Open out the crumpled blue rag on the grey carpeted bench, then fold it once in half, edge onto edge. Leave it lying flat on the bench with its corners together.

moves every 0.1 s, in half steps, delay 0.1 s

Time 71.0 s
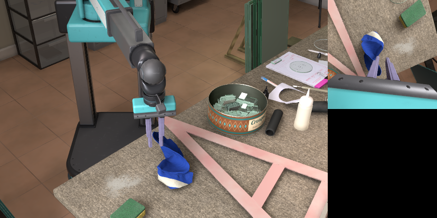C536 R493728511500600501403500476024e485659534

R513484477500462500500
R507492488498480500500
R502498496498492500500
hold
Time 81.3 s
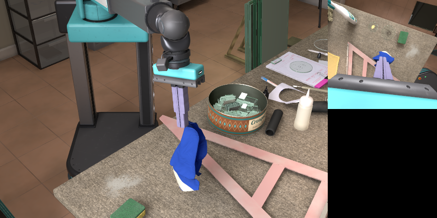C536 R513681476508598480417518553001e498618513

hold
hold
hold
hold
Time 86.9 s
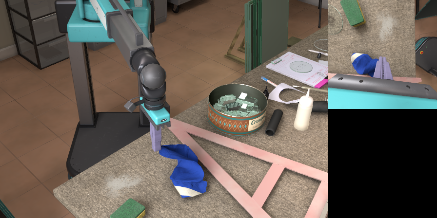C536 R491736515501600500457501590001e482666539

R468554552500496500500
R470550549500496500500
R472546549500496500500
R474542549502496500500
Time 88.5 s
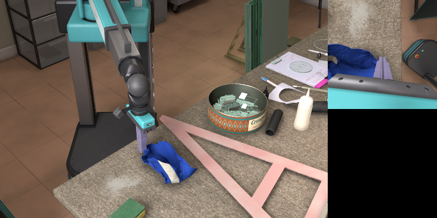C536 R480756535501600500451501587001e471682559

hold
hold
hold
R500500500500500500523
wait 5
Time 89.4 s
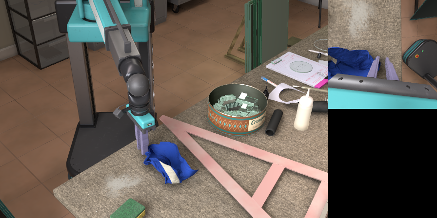C536 R480756535501600500451501587024e471682559

hold
hold
hold
hold
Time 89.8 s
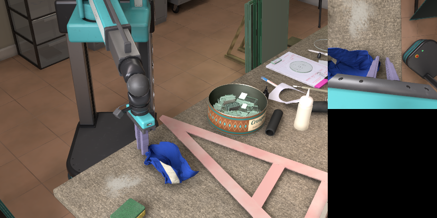C536 R480756536501600500451501587024e471682559

hold
hold
hold
hold
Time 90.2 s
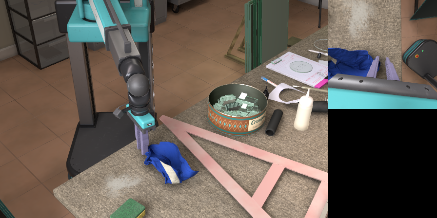C536 R480756535501600500451501587024e472682559

R500474500500510500500
R500448498500516500500
R506426492500506500500
R509422482500490500500
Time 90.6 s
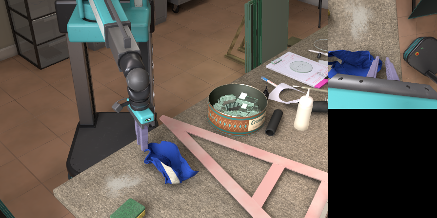C536 R480747535501600500457501590024e472674559

R515438471500466502500
R518462467500446502500
R522476465500436500500
R522478465500434500500
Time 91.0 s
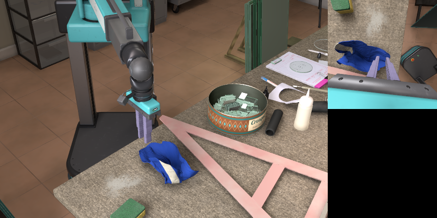C536 R484737528500600500429500571024e475666552

R520478465500434500500
R520480463500436500500
R520478463500436500500
R518478465500434500500
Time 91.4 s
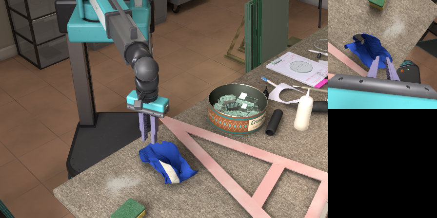C536 R488732521500600500405500531024e480662544

R518478465500434500500
R520478465500436500500
R520478465500436500500
R518480467500440500500
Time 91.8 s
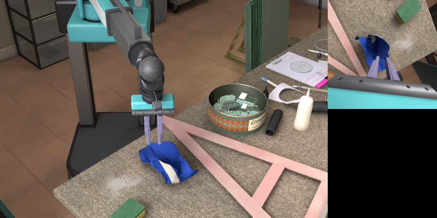C536 R492728514500600500401500484024e484658537

R513484473500452500500
R509488482500466500500
R506494492500482500500
hold
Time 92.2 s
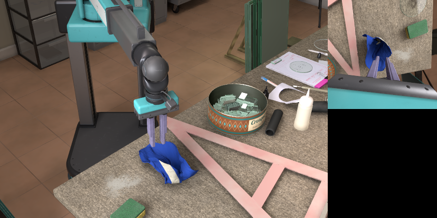C536 R494725509500600501409500459024e486656532

hold
hold
R502508500500492500500
R506518500498482500496
R510526500498474502500
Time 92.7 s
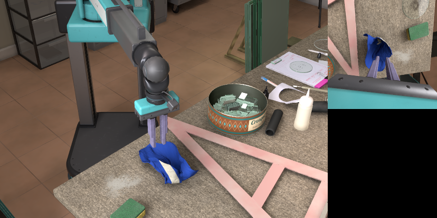C536 R495727509500600500411500453024e486657533

R510530500498468502493
R512532499498466502500
R510532500498464502497
R510534502498464504500
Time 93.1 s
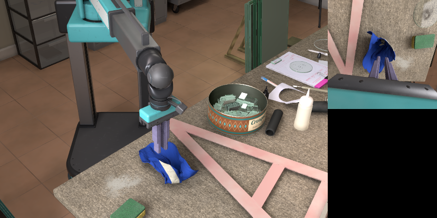C536 R497733509498600499425498434014e489663534

R510538502498466502500
R512554499498468502500
R508572500498474502500
R506582500498484500500
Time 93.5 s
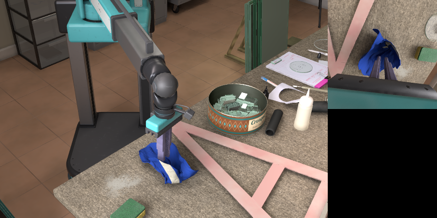C536 R499747509497600497444495418014e492673535

R502580502498494500497
R500562500
R500542498500500500516
R496520492
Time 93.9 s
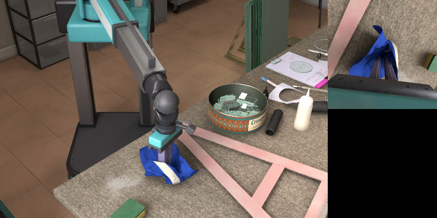C536 R500758509497600496445495417015e492685535

R489506487500500500534
R485506479
R485506479500502500540
R485506479498502500540
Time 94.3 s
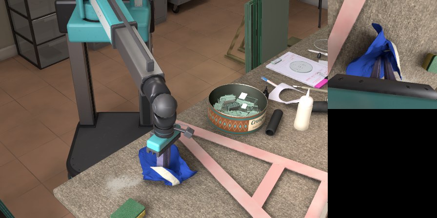C536 R498758507497600497445496417012e491685532

R485504479498500500540
R485504477498500500540
R485504477500500500540
R489504483500500500540
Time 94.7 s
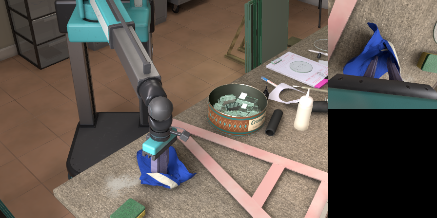C536 R495758502497600496444496417051e488684528

R489504485500500500540
R487504481498500502540
R489504483500500502540
R494506490500502500530
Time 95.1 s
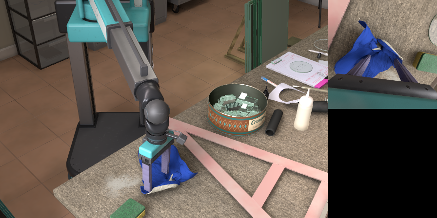C536 R492757499497600497445496417108e486684524

hold
hold
hold
hold
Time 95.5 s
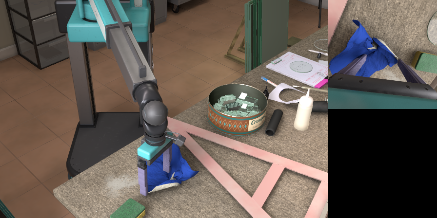C536 R492757498498600497444496417120e485684524

hold
hold
hold
hold
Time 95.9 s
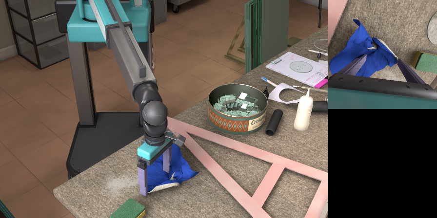C536 R492757498498600497444497417120e485684523

hold
R502478502
R502448502498502502490
R502422508498514502490
R505416514500528500460
R507436520502540498460
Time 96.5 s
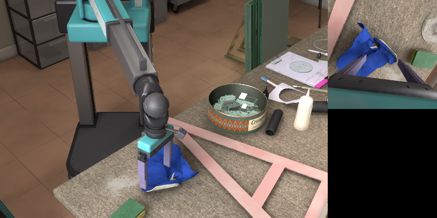C536 R492746499497600497439496421111e487672526

R511460523502548498460
R511472525502552498460
R511474525502554496460
R511476525502552496460
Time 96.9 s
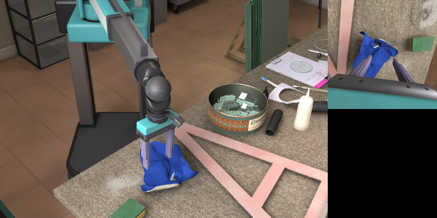C536 R495737504498600499415497447072e487666529

R511478525502550498460
R509482520502540498460
R507486514502528498460
R502492508502516498472
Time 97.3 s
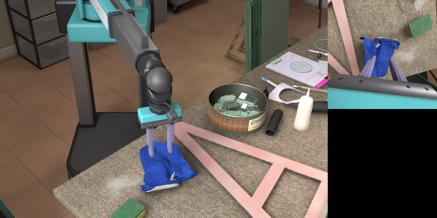C536 R497733509500600500403500476031e488663532

hold
R500502500500500500500
hold
hold
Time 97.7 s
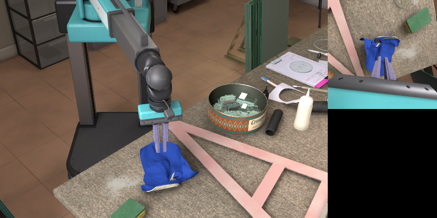C536 R497733510500600500402500481012e488662533

hold
hold
R502520500500506496500
R506546502502510492500
R506572502502510492500
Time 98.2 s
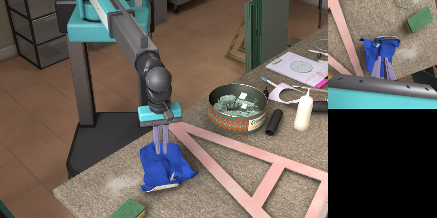C536 R497737510503600501401503484012e487666533

R504584502502506494500
R502582500500504498500
R500572500
R500556500
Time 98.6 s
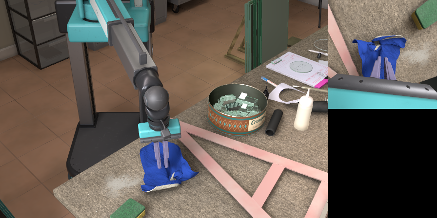C536 R498754510505600501401505488012e486681532

R500538500500500500517
R508520502
R516506501500500500533
R520504503
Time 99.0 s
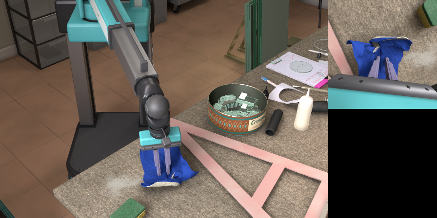C536 R500758510505600501401506488041e488685532

R516506503500500500521
R520506503
R518506501500500498517
R524504503
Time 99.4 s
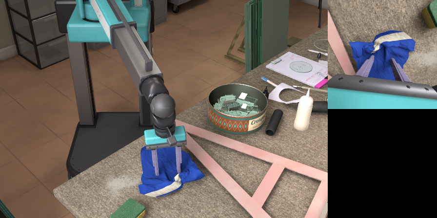C536 R504758511505600501401505488079e491685533

R520506501502500498517
R524504503
R520506503500500498517
R522504503
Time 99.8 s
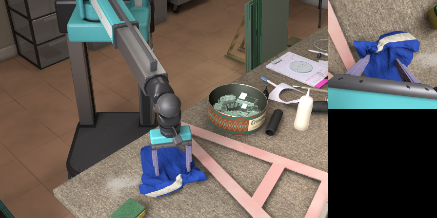C536 R508757511505600501401505488112e495684533

R518506501
R516504501
hold
hold
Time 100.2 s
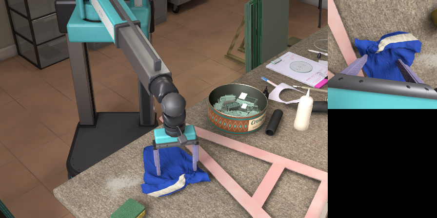C536 R510758511504600501401504488113e497684534

hold
R504478502
R502448500502498498490
R488416497500494500490
R476400491500488502460
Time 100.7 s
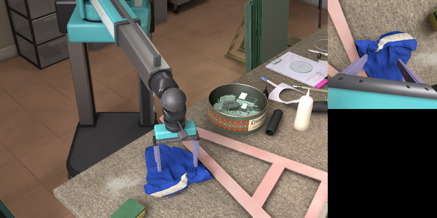C536 R510748511505600501401505486113e496676533

R459400486500480504460
R451410480498476506460
R455430482498478504460
R469450487500484504460
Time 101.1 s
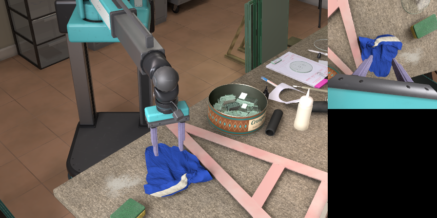C536 R501729508502600500404502471072e491660531

R484476493500492504500
R494492496500496502500
hold
R500500500
